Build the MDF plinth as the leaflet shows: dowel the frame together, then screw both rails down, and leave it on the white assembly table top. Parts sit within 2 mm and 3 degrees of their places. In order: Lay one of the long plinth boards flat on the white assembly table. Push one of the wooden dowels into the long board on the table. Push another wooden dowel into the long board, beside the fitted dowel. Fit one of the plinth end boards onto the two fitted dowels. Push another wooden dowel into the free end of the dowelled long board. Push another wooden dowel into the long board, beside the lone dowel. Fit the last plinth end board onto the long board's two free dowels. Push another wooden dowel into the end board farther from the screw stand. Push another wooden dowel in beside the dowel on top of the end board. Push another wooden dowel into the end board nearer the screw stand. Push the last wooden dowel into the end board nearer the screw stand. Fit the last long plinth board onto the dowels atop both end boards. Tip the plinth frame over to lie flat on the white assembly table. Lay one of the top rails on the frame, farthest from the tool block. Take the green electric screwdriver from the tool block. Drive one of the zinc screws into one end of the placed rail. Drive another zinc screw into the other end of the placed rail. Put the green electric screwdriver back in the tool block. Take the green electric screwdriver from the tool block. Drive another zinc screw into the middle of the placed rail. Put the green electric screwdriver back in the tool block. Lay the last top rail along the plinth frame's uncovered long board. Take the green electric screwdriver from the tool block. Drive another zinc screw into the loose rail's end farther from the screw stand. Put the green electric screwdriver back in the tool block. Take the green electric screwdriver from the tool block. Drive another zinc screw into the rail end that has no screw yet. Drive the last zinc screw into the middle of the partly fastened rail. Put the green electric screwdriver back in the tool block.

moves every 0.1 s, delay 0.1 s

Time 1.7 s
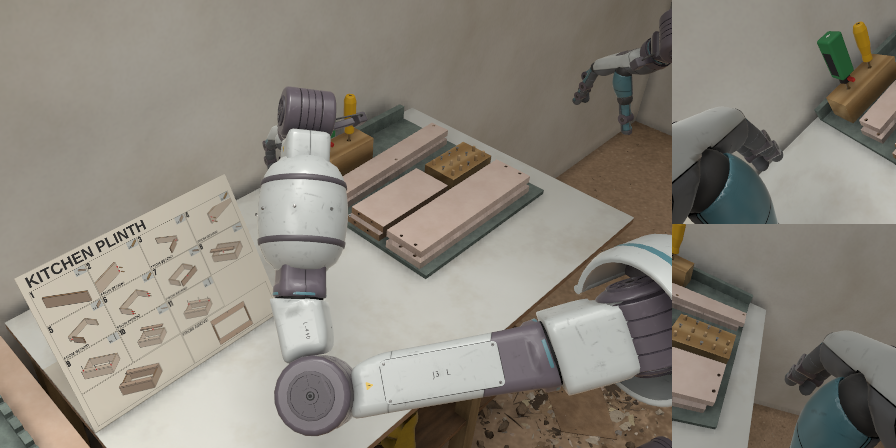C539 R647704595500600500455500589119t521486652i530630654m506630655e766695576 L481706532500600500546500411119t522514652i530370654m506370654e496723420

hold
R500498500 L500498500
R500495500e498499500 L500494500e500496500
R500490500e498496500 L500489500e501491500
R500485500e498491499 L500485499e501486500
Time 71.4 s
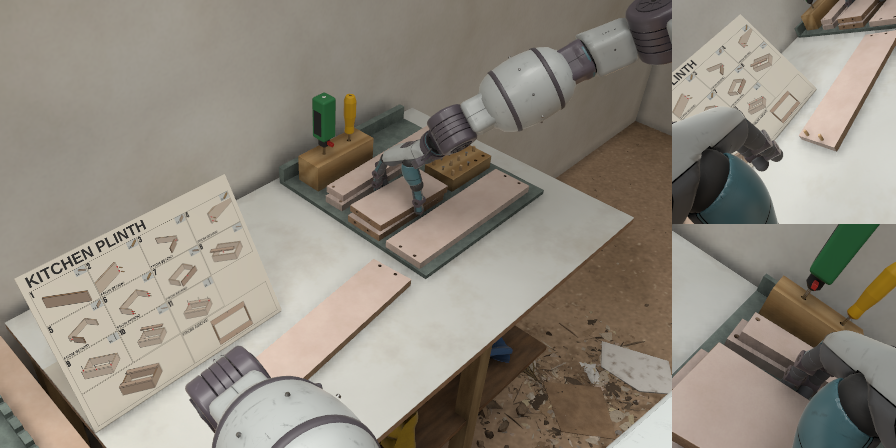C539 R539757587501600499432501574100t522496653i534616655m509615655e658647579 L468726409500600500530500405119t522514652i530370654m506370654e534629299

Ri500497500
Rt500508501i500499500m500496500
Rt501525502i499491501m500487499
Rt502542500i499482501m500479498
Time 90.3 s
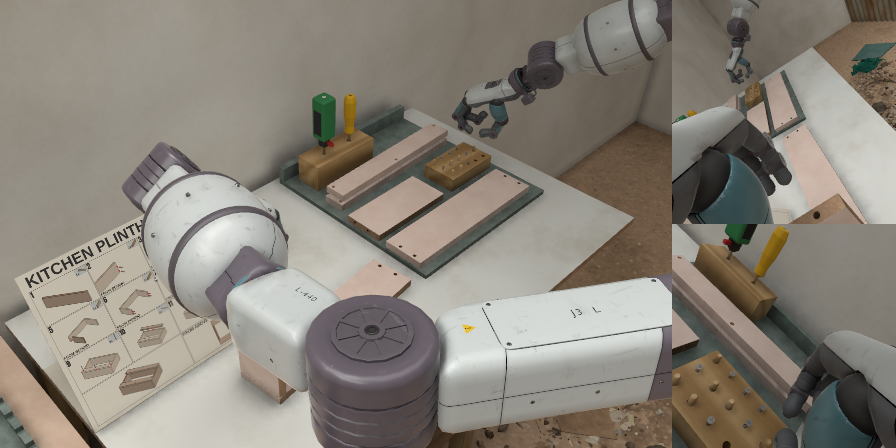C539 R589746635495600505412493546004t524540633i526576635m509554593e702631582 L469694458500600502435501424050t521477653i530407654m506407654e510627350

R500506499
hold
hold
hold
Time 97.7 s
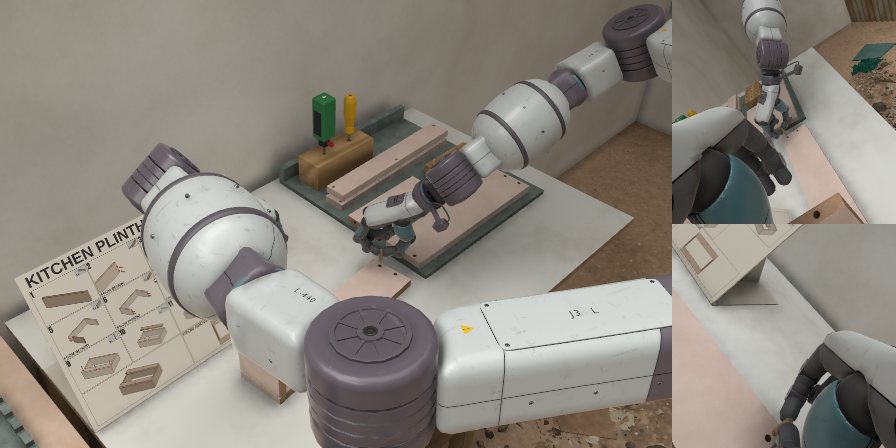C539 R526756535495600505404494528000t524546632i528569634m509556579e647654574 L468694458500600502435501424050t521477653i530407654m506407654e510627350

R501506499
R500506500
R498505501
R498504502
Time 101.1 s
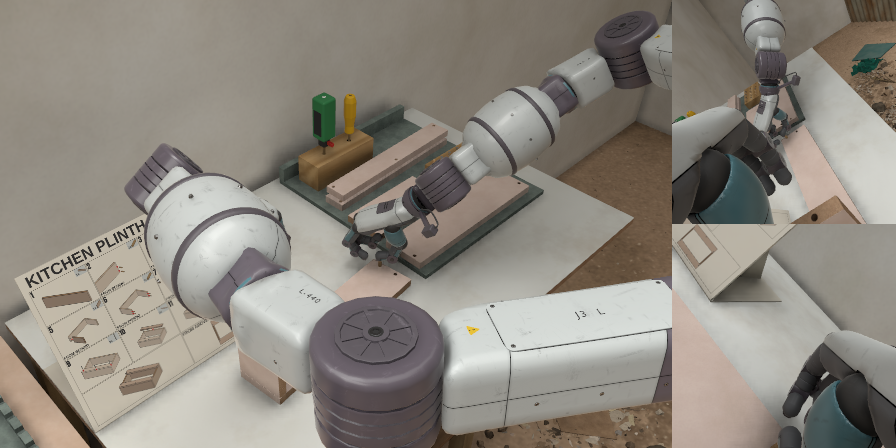C539 R521761536495600504404494527003t522542629i526577636m509555592e642656572 L469694458500600502435501424050t521477653i530407654m506407654e510627350

R499514502t503495508
R499505501t504495508
R500492501
R502477506500497500500t504493507e507481508
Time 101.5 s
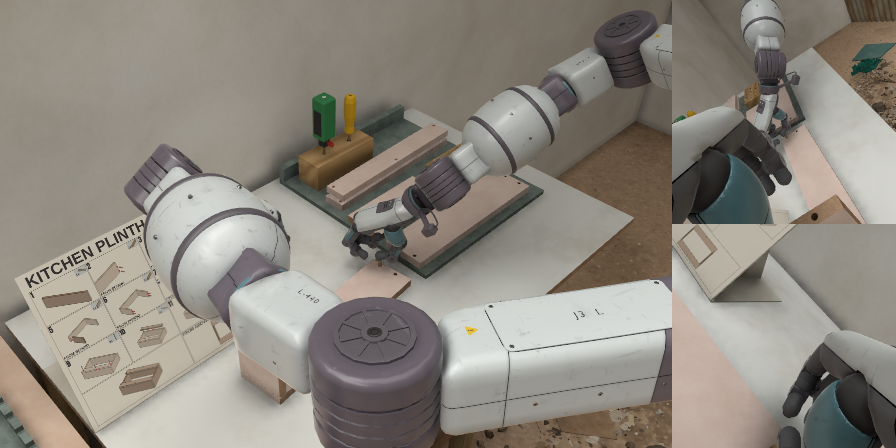C539 R521760536496600505404494527003t523543632i526577636m509555592e642656572 L469694458500600502435501424050t521477653i530407654m506407654e510627350

R504464514500494499500e511467511
R510465529500492497500t499501498m500500501e515462512
R516477541499491495500t498503496e518464512
R519488548498492496500t497503496e519468511
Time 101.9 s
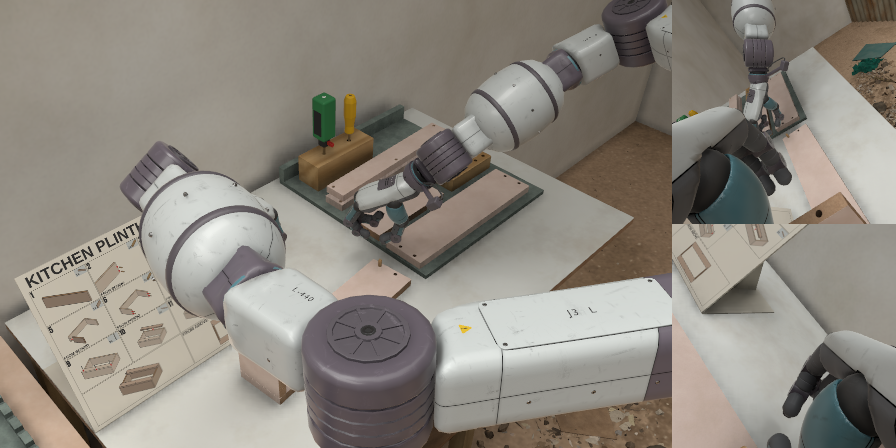C539 R523748543497600505402496520009t527537638i526577636m509555592e647645576 L468693458500600502435501424050t521477653i530407654m506407654e510627350

R517490550497493497500t498502497
R519492550497494498500
R522493549497495500500
R527494546498497501500e527486507
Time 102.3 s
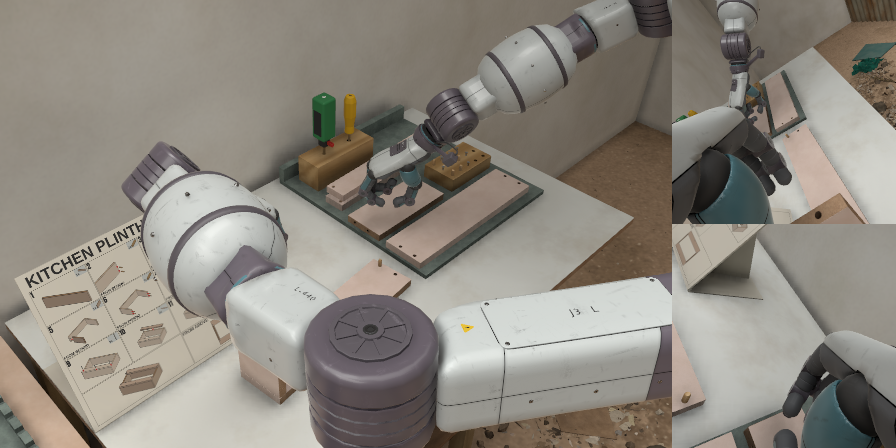C539 R532743563501600501400501509005t524540633i526577636m509555593e656633580 L468694458500600502435501424050t521477653i530407654m506407654e510627350

R530493544499498502500e530488507
R532495543500498502500e533493506
R534497541500498502500e535498505
R534495539500498502500e538501503
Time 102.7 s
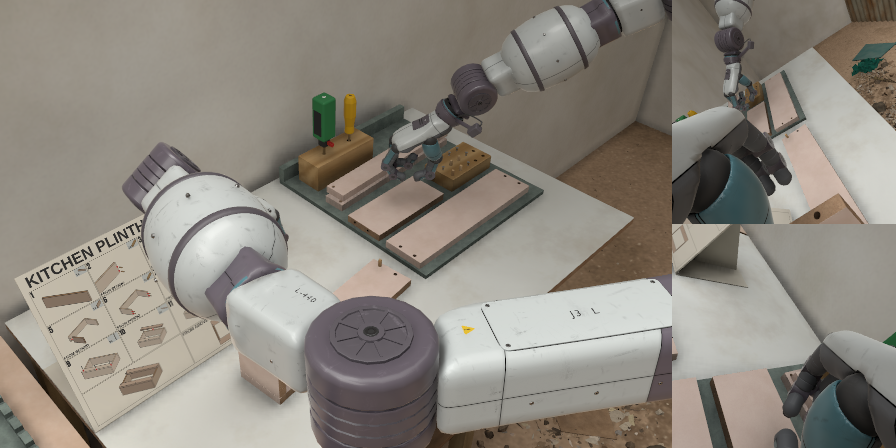C539 R545740583498600500400498505005t524540633i526577636m509555593e670628583 L469694458500600502435501424050t521477653i530407654m506407654e510627350

R536497538501499502500e538505502
R538500537502499502500e539507500
R537506535502498503500e536511499
R531514531
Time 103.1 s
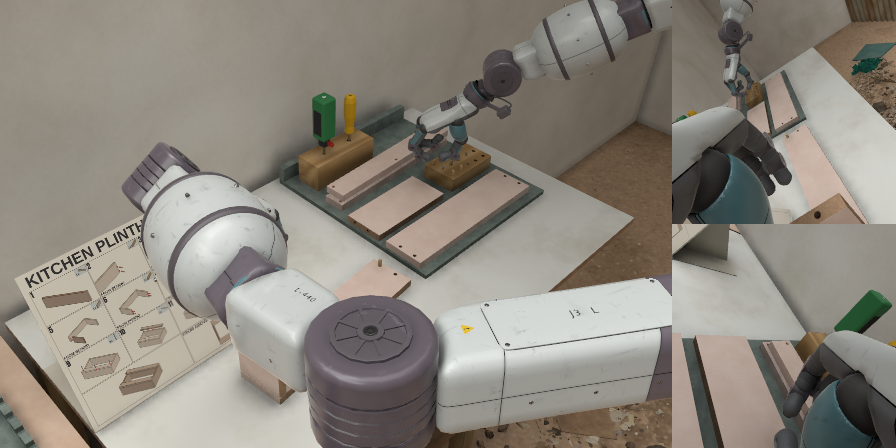C539 R561739599495600501400495503005t524540633i526577636m509555593e687629583 L469694458500600502435501424050t521477653i530407654m506407654e510627350

R525525523
R512525512
R503520504
R500512500
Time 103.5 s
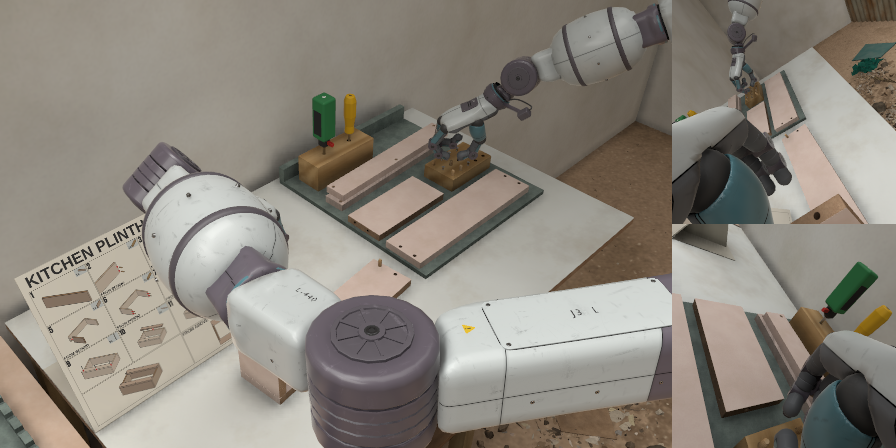C539 R571747609492600502400492501005t524540633i526577636m509555593e694636582 L469694458500600502435501424050t521477653i530407654m506407654e510627350

hold
R500500499501500500500
hold
hold
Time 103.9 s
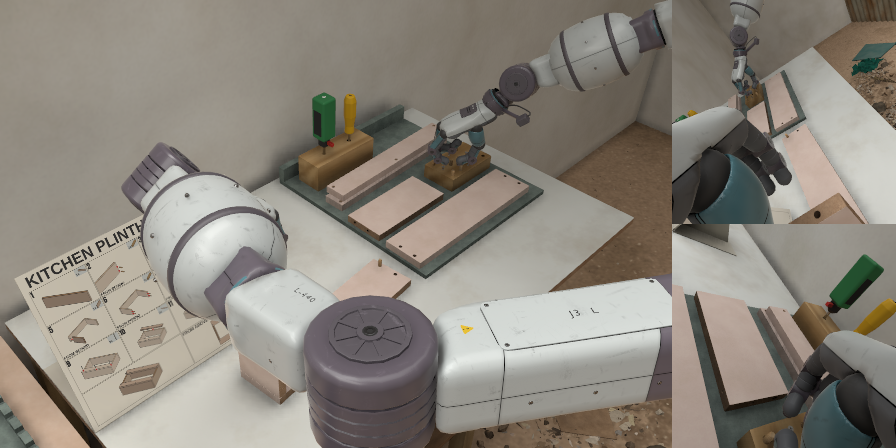C539 R571750609493600503400493501005t524540633i526577636m509555593e693637582 L469694458500600502435501424050t521477653i530407654m506407654e510627350

R500507499501500499500
R501513498502500499500
R501515498
R501512499499500500500
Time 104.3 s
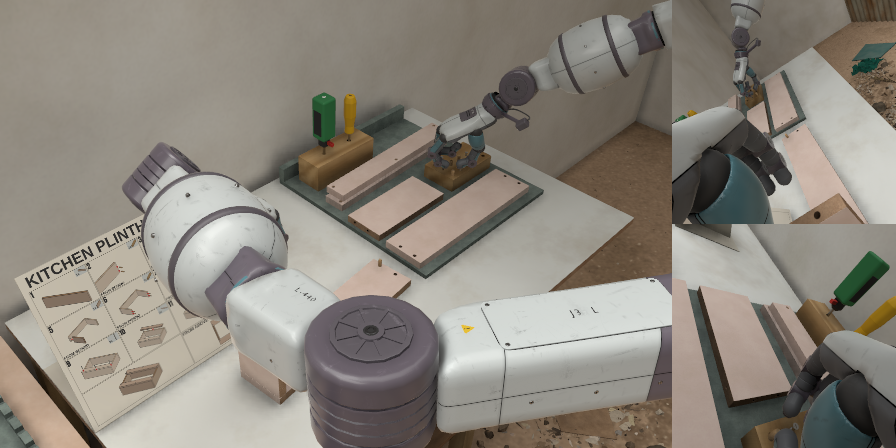C539 R571752609494600504400493501005t524540633i526577636m509555593e692638582 L469694458500600502435501424050t521477653i530407654m506407654e510627350

R501511500
R501510501e496503500
R500506500e496500500
hold
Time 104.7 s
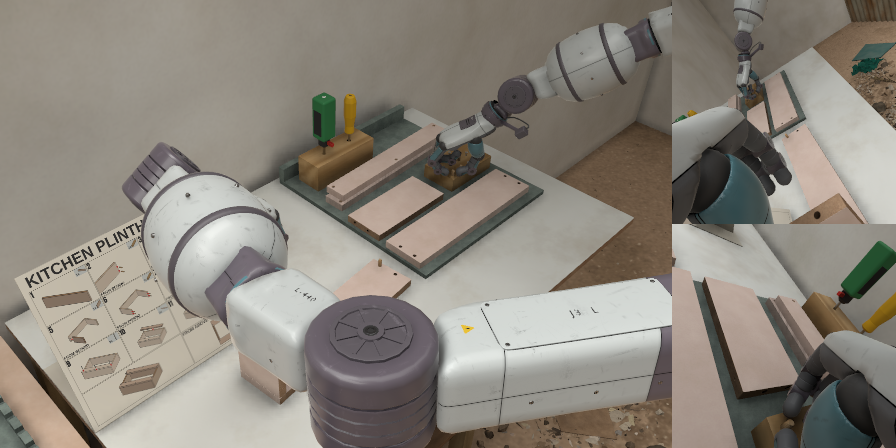C539 R572757609493600503400493501005t524541633i527576635m509555593e691640582 L469694458500600502435501424050t521477653i530407654m506407654e510627350

R500503500
hold
Ri500499500
Rt500503501i500495501
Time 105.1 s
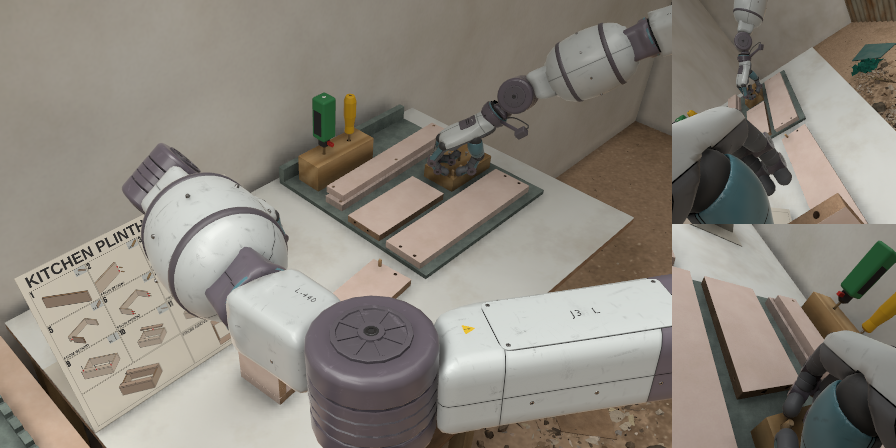C539 R572757609493600503400493501005t524541633i527576635m509555593e690640582 L469694458500600502435501424050t521477653i530407654m506407654e510627350

hold
Rt500504500i500495500
R501504500t500504500i500495500
Ri500495500
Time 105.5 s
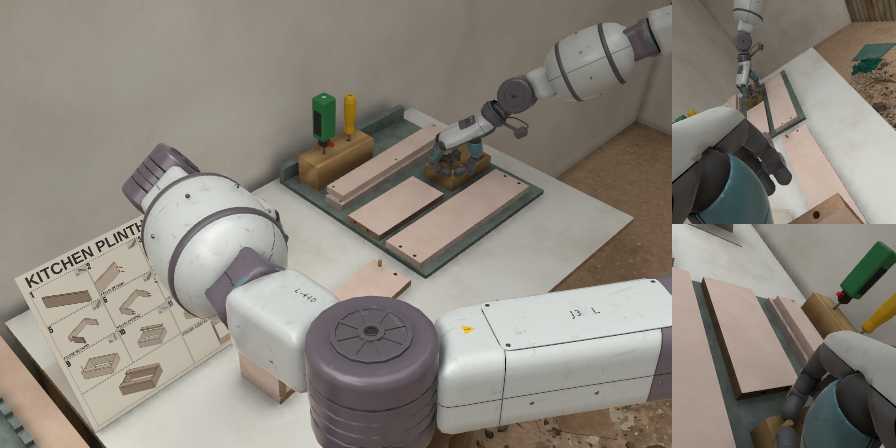C539 R571757609493600503400493501000t524543633i527572635m509555593e690640582 L469694458500600502435501424050t521477653i530407654m506407654e510627350

Rt500498500i500500501
Rt500500499i500499499m500500499
Rt501503498i501497498m500499496
R501504499t501506497i501495497
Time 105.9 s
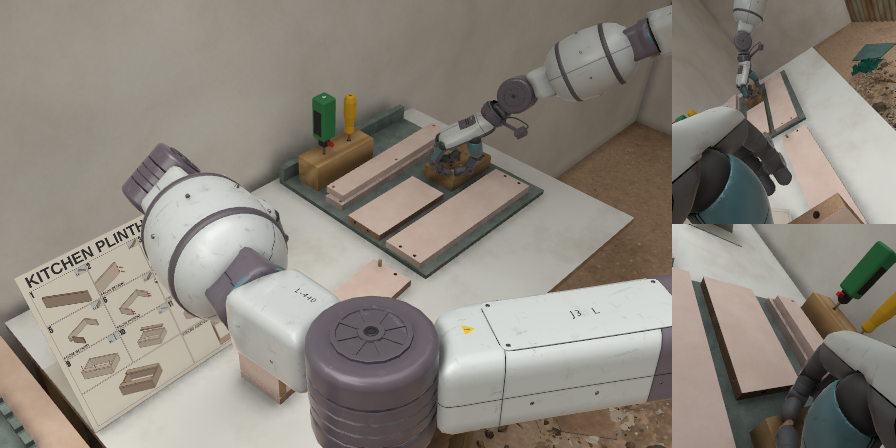C539 R571757609493600503400493501000t524544633i527570635m509555593e690640582 L469694458500600502435501424050t521477653i530407654m506407654e510627350

Rm500500496
Ri501495498m500500496
Rt501505499m500500496
Rm500500496
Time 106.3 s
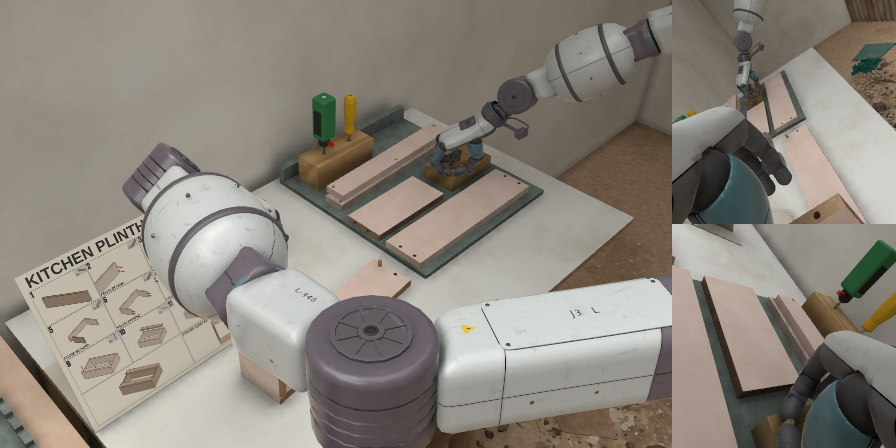C539 R572757609493600503400493501000t524545631i528569634m509554588e690640582 L469694458500600502435501424050t521477653i530407654m506407654e510627350

hold
Rm500500496
R500499500
R500494500m500500496
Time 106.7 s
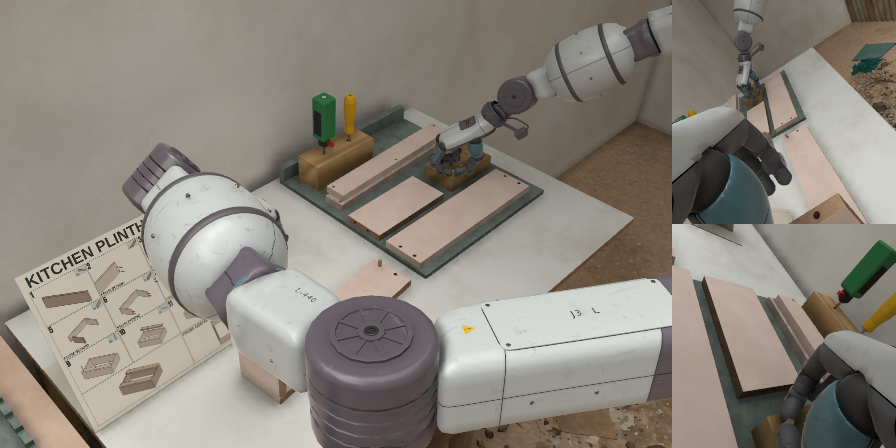C539 R572757609493600503400493501000t524545632i528568634m509554583e690640582 L469694458500600502435501424050t521477653i530407654m506407654e510627350

R500491500
R500488500t502506498m500501498
R500486500
R499483498
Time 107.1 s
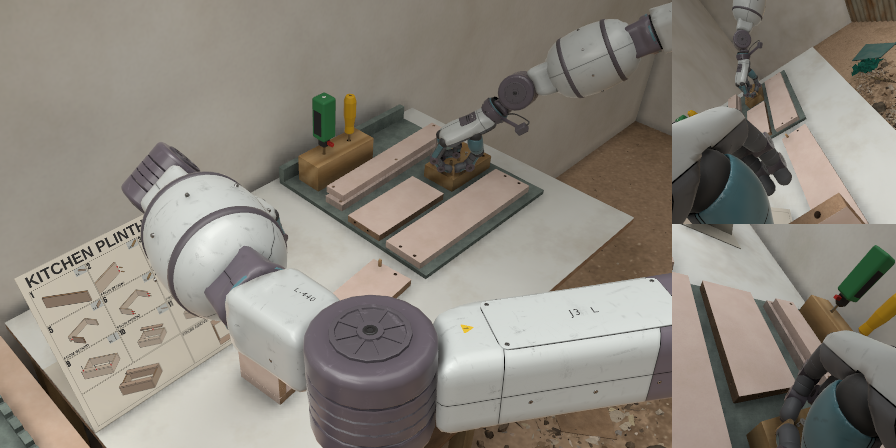C539 R572754609493600503400493501000t524546632i528569634m509555579e691638582 L468694458500600502435501424050t521477653i530407654m506407654e510627350

R493479489
R485476478499499499500e494481502
R479479467498499498500e485480502
R475484460498499498500e480483502
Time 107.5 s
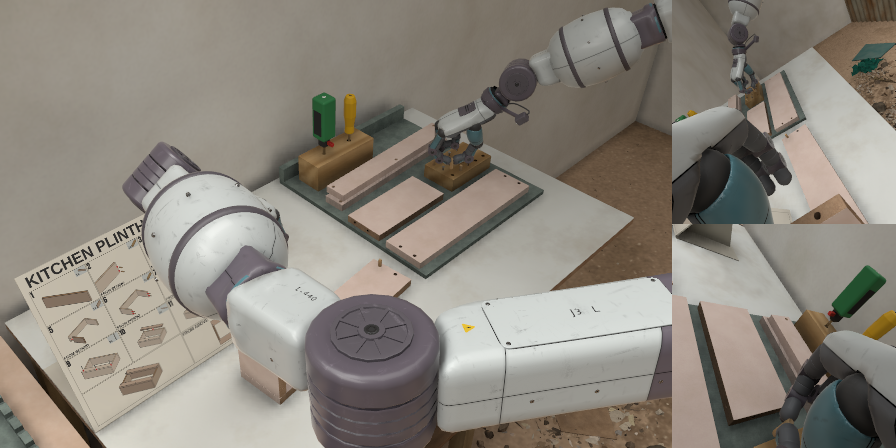C539 R569745604494600503400494501000t524546632i528569634m509555579e692633583 L469694458500600502435501424050t521477653i530407654m506407654e510627350

R473488457498499499500e477487501
R473492456498499499500e476492500
R473492456498499499500e480502499
R475495455498500498500e480507499
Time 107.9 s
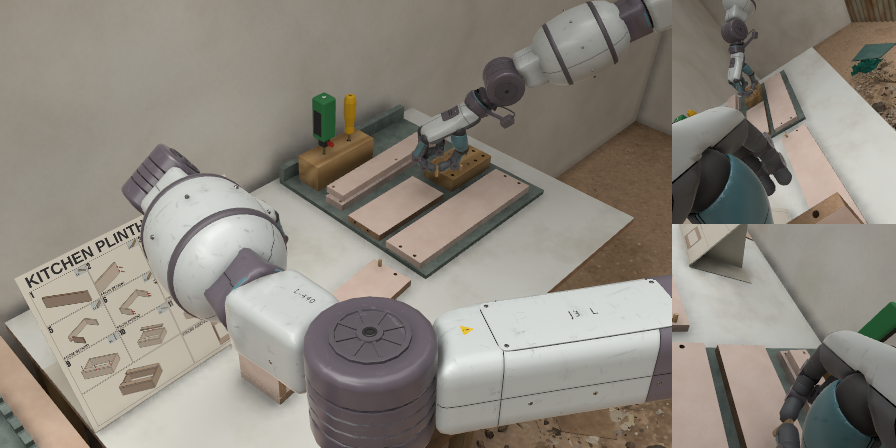C539 R557739586495600500400495500000t524546632i528569634m509555579e682627584 L468694458500600502435501424050t521477653i530407654m506407654e510627350

R477498454e478506499
R476496454499500499500e477504498
R478499453499501499500e477508497
R481503452500503500500e478513496
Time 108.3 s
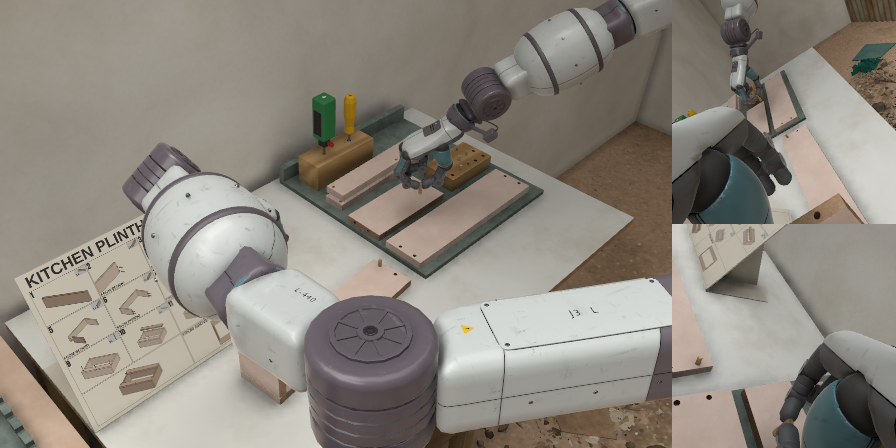C539 R546737566498600498400498500000t524546632i528569634m509555579e673629583 L469694458500600502435501424050t521477653i530407654m506407654e510627350

R485507450502504501500
R486508451502504502500
R487512452502504503500
R487517454503504503500e478530491
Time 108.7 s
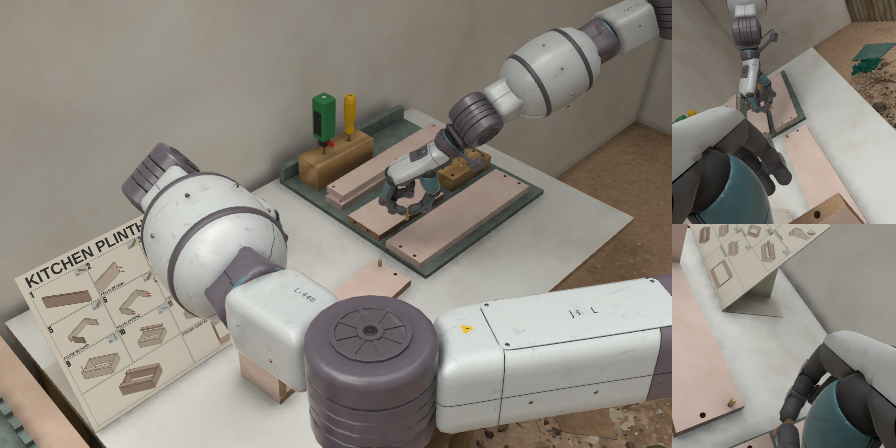C539 R538739545497600500400497505000t524546632i528569634m509555579e664637581 L469694458500600502435501424050t521477653i530407654m506407654e510627350

R490526464502503503500e480530490
R493533477501502503500e486530490
R498531490
R500522498
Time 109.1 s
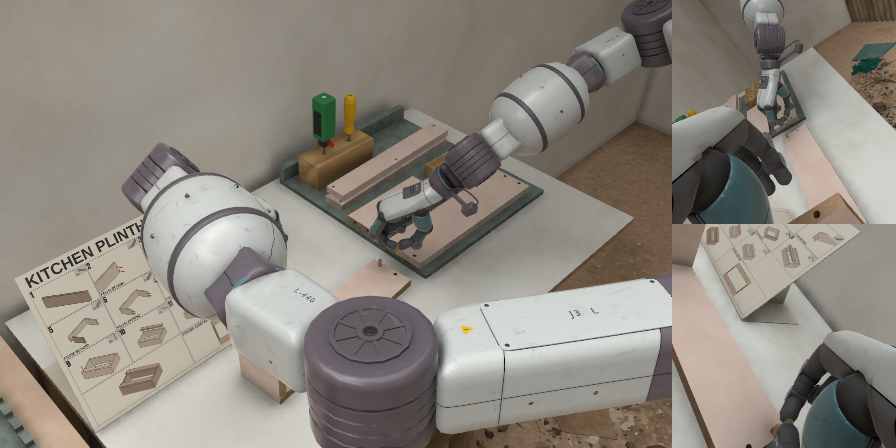C539 R533750530494600503401493509000t524546632i528569634m509555579e655650577 L468694458500600502435501424050t521477653i530407654m506407654e510627350

R501511501
R501504500500500500500
hold
hold
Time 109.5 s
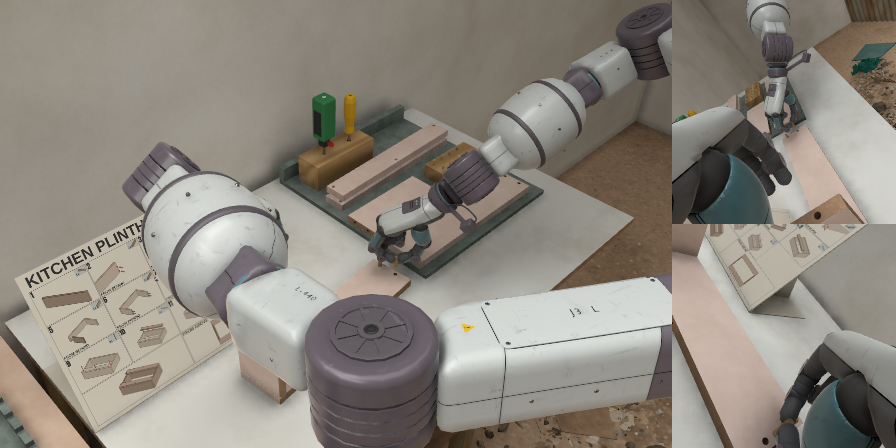C539 R533755529493600503401493510000t524546632i528569634m509555579e655654576 L469694458500600502435501424050t521477653i530407654m506407654e510627350

R501504499
R502507499
R502508499
R502507499
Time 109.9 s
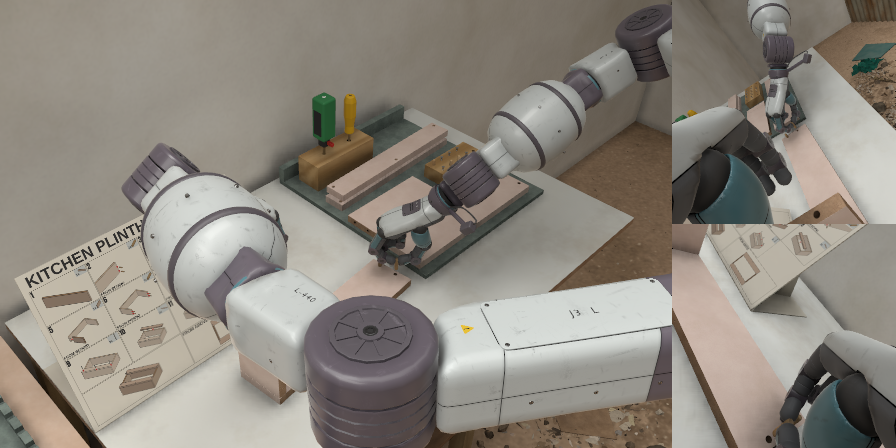C539 R533757529493600503401493510000t524546632i528569634m509555579e655655576 L469694458500600502435501424050t521477653i530407654m506407654e510627350

R500506500
R499505501
R498504501
R498504501
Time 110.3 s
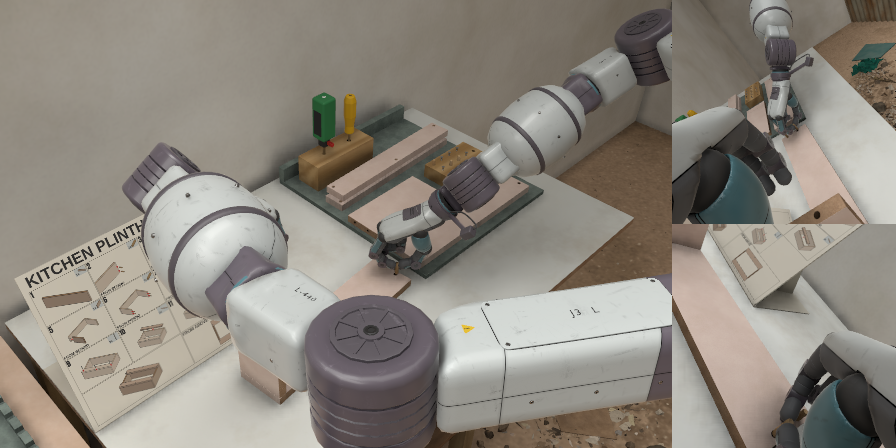C539 R534760529493600503401493510000t524546632i528569634m509555579e655657575 L469694458500600502435501424050t521477653i530407654m506407654e510627350

R499503501
R501502500
R501502500
R501503500
